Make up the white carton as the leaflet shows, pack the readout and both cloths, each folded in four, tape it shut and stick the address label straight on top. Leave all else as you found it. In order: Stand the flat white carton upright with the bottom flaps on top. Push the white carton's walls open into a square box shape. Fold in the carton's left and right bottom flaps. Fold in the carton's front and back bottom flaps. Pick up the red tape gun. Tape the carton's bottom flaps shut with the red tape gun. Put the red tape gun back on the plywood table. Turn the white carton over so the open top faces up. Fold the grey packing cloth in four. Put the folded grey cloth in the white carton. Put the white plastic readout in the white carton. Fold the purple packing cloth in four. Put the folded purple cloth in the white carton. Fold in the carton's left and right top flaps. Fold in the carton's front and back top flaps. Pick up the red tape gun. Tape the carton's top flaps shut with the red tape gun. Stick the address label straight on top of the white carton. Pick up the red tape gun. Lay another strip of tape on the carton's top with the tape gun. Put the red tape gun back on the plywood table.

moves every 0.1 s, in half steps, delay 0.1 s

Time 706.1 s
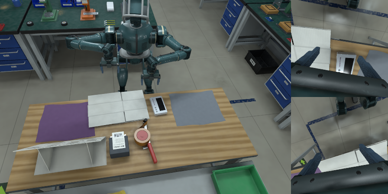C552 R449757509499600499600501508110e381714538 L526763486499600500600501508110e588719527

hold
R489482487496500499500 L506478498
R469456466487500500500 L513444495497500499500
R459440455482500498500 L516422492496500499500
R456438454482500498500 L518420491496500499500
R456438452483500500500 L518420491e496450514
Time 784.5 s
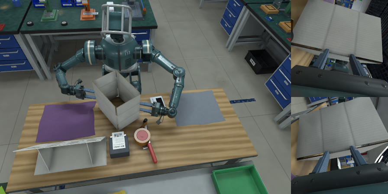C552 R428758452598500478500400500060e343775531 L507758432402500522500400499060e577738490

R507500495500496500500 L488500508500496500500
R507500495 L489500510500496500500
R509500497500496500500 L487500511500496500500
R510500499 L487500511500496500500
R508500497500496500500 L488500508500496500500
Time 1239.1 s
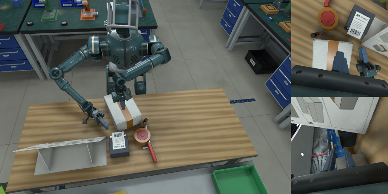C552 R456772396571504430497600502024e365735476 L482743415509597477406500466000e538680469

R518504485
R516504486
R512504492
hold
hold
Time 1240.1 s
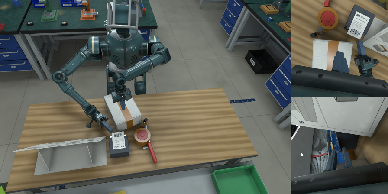C552 R463774390571504430497600502015e371737470 L482743415509597477406500466000e538680469

R516502479
R516500479
R511500488
hold
hold
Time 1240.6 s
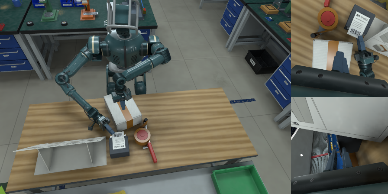C552 R467774386571504430497600502015e376737467 L482743415509597477406500466000e538680469

R500500500500500500494
hold
R500500500500500500494
R500500500500500500497
hold
R500500500500500500497
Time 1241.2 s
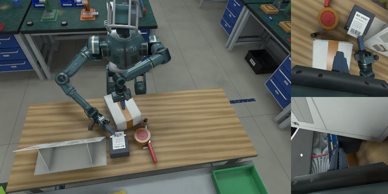C552 R467774386571504430497600502002e376737467 L482743415509597477406500466000e538680469

hold
hold
hold
R499500503
R499498504
R498496507
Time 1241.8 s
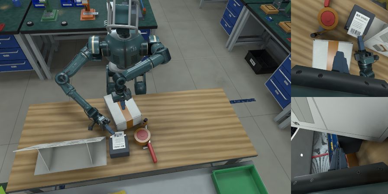C552 R467773386571503429498600502000e376737467 L482743415509597477406500466000e539680469

R499494509
R498494507
R499494504
hold
hold
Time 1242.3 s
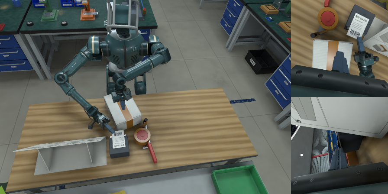C552 R466772388571504429497600503000e374737468 L482743415509597477406500466000e538680469

R500498500
hold
R498498501
R497484503
R496470506
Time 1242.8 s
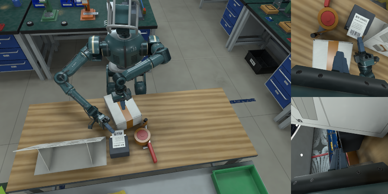C552 R466772388571504429497600502000e374736468 L482743415509597477406500466000e538680469

R494464508
R493464509
R493462509
R494462506
R494464508
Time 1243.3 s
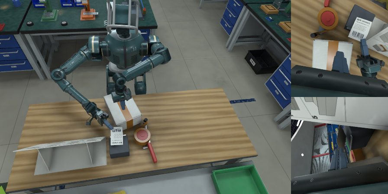C552 R464762390571504429497600503000e369732470 L482743415509597477406500466000e538680469

R494468508
R495480504
R498494501499498498500
hold
R500500500
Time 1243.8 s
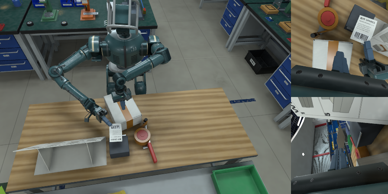C552 R463756391571503430498600502000e367728472 L482743415509597477406500466000e538680469

R499498504 L498500501501500502540
R495498523500496500500 L491500510501498502540
R489498542500492500500 L484500516500498500540
R484496552500490500500 L480498522502498499540
R485496554500490500500e473492531 L480500522502496499540
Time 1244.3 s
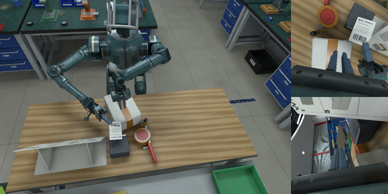C552 R462755396573503432498600502000e364728475 L480743416508597477406500466018e538680469

R486496551500490500500 L481502519500496500540
R488496551500490500500 L481500519501496502540
R487498553500492500500 L480500522503496501540
R486496551500492500500 L480500522502496499540
R491498546500492500500 L483500517500498500540
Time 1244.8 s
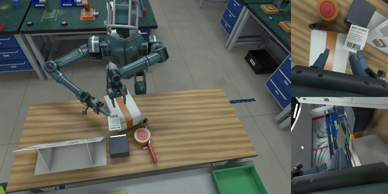C552 R458755411579503439497600502000e356727485 L474743422509597479408500462063e535679469

R498500541500492500500 L486500514500498500538
R499502539500492500500 L488500513
R499502539500492500500 L488500515503496501500
R499502539500494500500 L488500515
R499502539500494500500 L488500513
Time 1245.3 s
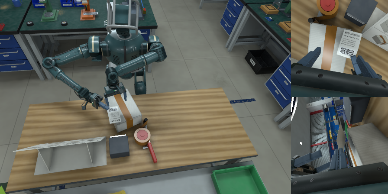C552 R456755423583503445497600501000e352726492 L470743426509598480408500460108e532678470

R499502539500494500500 L488500513500498500500
R499500539500494500500 L488500513500496500500
R499500539500492500500 L488500513
R499500539499492498500 L486500514500498500500
R499502539499494498500 L486500514
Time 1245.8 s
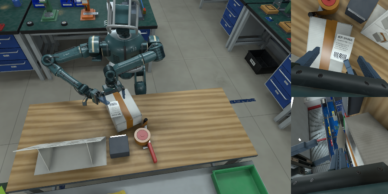C552 R455755434587504450497600501000e349725498 L467743430509598480409500457110e529677471

R498502537500494500500 L489500512503498501500
R499500522 L494500508e493492505
Le495492504
hold
hold
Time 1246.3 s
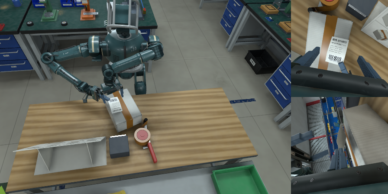C552 R455755441588503454497600501000e347724502 L464742433509598482410500456110e527676471

L500500500
hold
hold
L499500498
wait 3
R503504501502498499500
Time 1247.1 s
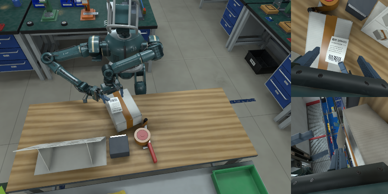C552 R455755441589503454497600501000e347724502 L464743432509598482410500456110e527676471

R504506501
R504506501501498502500
R504508501501496502500
R502508499
R500508500503500501500
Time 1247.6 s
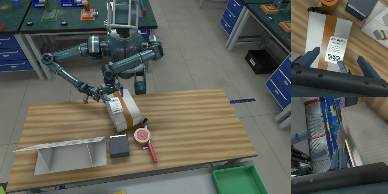C552 R456757441590504456496600502000e348724500 L464743432509598482410500456110e527676471

R499510503
R499510503
R500510500503500501500
R500510500
R498510501
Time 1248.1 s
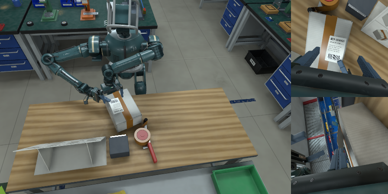C552 R456760441590506456496600504000e348725500 L464743432509598482410500456110e527676471

R498512501503500501500
R500512500
R500510500
hold
hold
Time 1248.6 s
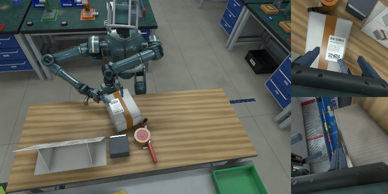C552 R456762441589507456495600505000e348725499 L464743432509598482410500456110e527676471

hold
L505510496503500501460
L509520490505500502460
L513524489508500504460
R501500497500502500500 L513522489508500506500
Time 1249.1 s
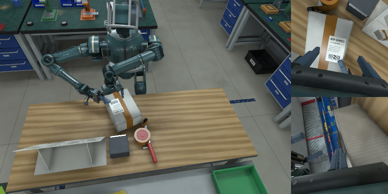C552 R456763441589507456495600505000e348725499 L465745431508598484410500456110e528677470

Re501496496 L511522490508500506500
L511522490508500504500
R499498498500502500500 L512522492508500504460
L512522492508500504460
L508522493505500502460
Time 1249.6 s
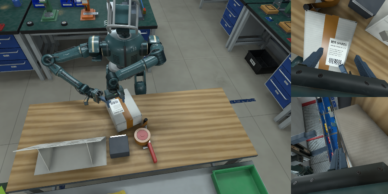C552 R456762440589507454495600505000e348725499 L469751429504600491410500456087e532683467

L504522494502500499464
L502522495
L501522496
L502522495
L502520495
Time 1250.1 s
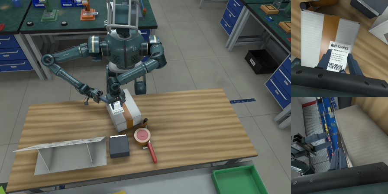C552 R456762440589507454495600505000e348725499 L470757427503600494410500456042e532687465

L502520495
L502522495
L502522495
L502520495
L501512497
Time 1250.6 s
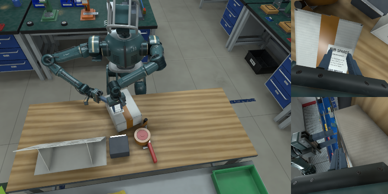C552 R456762440589507454495600506000e348725499 L471763425503600494410500456042e532690464

hold
L500500500
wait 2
L500506500
L500510500
L500512500
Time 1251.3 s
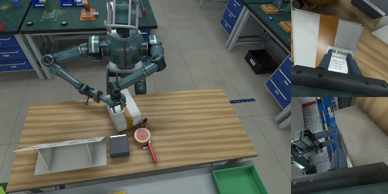C552 R456762440589507454495600505000e348725499 L471765425503600494410500456042e532691464

L500514500
L500514500
L500512500
hold
hold
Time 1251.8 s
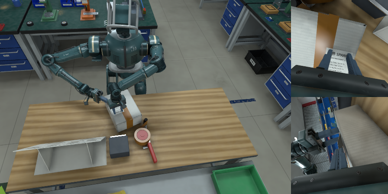C552 R456762440589507454495600505000e348725499 L471768425503600493410500456041e532692463

R500498500500500500513
hold
R500496500
hold
hold
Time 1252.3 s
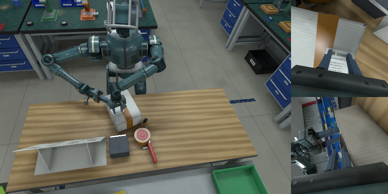C552 R456762441589507454495600505013e348725499 L471768425503600493410500456042e532692463

hold
hold
hold
R492498503
R484498508
R478500510
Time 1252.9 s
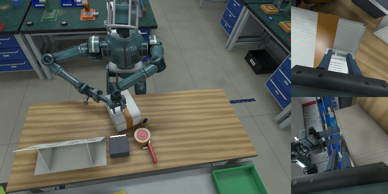C552 R455761441589507454495600505013e348725500 L471768425503600493410500456042e532692463

R480500509
R480500509
R480498509
R470492500
R461486492
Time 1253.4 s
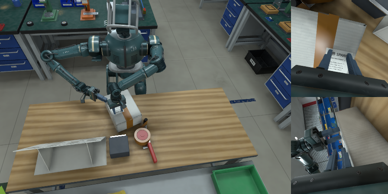C552 R449761444589507455495600505013e346723506 L471768425503600493410500456042e532692463

R457484487500502500500
R460486489
R475492494
hold
hold
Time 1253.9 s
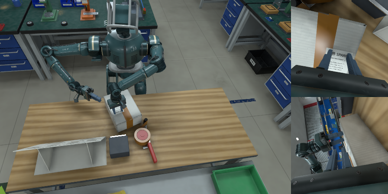C552 R440758442589507454494600505013e344720515 L471768425503600493410500456042e532692463

hold
L502498499
L501490502
L495490510
L492496520
L489502523
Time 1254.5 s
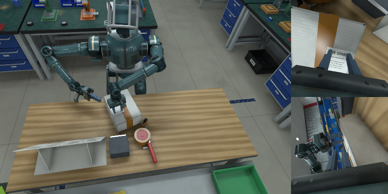C552 R440758442589507454495600505013e344721515 L470767426503600494410500456042e532691463

L488504521
L494508513
L498514505
hold
R499500498 L500508500
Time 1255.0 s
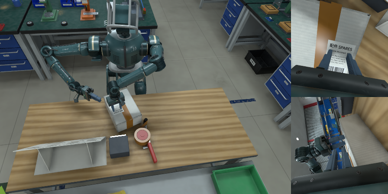C552 R440758442589507454495600505013e344720515 L468768430503600493410500456041e531691464

hold
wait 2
L500498500
L498490501
L494490508
L491496518
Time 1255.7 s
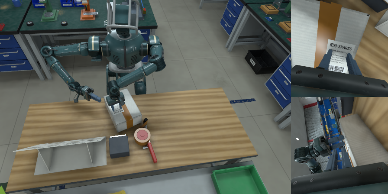C552 R440758442589507454495600506013e344721515 L468767430503600494410500456042e531690464

L491502522
L490504520
L494508513
L498514505
hold
